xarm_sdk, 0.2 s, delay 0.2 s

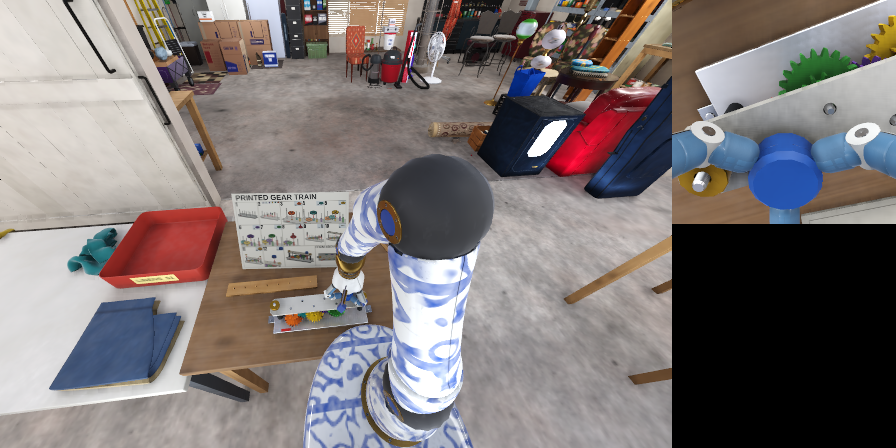R 329 72 108, 1 1 -100, 77 64 1, 34, tips 0 -24 131, 21 13 132, -22 13 132. Base. Camera 18 142 779, 68 -8 -73, -11 -99 0
arm.set_servo_cartesian([328.7, 72.3, 108.2, 179.4, 0.0, 130.0])
arm.set_gripper_position(203)
arm.move_thumb(0.0, -24.1, 131.2)
arm.move_index(21.2, 13.4, 131.6)
arm.move_middle(-22.1, 13.3, 131.5)
base.move(0.0, 0.0, 0.0)

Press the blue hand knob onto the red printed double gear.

arm.set_servo_cartesian([328.6, 72.5, 110.1, 179.4, -0.1, 130.0])
arm.set_gripper_position(114)
arm.move_thumb(0.0, -16.1, 127.5)
arm.move_index(9.0, 7.5, 125.8)
arm.move_middle(-9.7, 6.6, 125.3)
base.move(0.1, 0.1, 0.0)
